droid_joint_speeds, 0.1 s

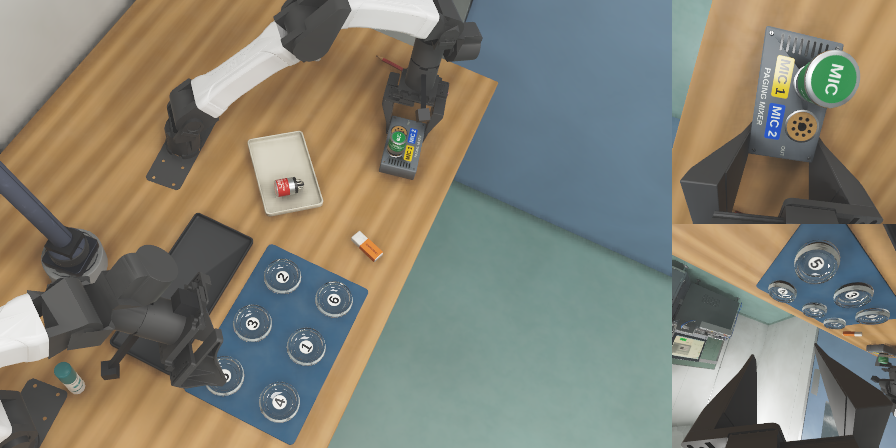R joints 51 -23 129 26 117 -5, 313 -112 155, 76 24 -60, -53 76 -37, 75. L joints -35 51 58 78 77 60, 453 484 17, 3 -25 -97, -99 -10 -1, 70. Camera 492 -367 1147, -8 47 -88, 94 33 9

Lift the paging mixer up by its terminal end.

[0.01, 0.00, 0.00, -0.06, 0.00, 0.02, 0.06, 0.00, 0.00, 0.00, 0.00, 0.00, 0.00, 0.20]
